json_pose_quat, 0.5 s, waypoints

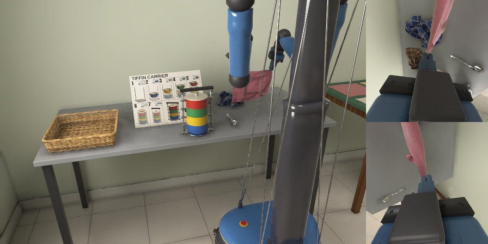R 509 -181 249, 43 0 -90, 90 -1 43, 2. L 511 42 250, 43 0 -90, -90 1 -43, 2. Base. Camera -1108 702 715, 89 -17 -42, -21 -98 -4
{"right": {"position": [0.509, -0.181, 0.249], "rotation": [0.153, 0.695, 0.685, 0.157], "gripper": 0.002}, "left": {"position": [0.511, 0.042, 0.250], "rotation": [0.158, -0.686, 0.693, -0.155], "gripper": 0.002}, "base": [0.000, 0.000, 0.000]}

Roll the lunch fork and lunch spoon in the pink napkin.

{"right": {"position": [0.467, -0.180, 0.190], "rotation": [0.114, 0.702, 0.693, 0.118], "gripper": 0.005}, "left": {"position": [0.469, 0.043, 0.191], "rotation": [0.117, -0.694, 0.701, -0.116], "gripper": 0.000}}
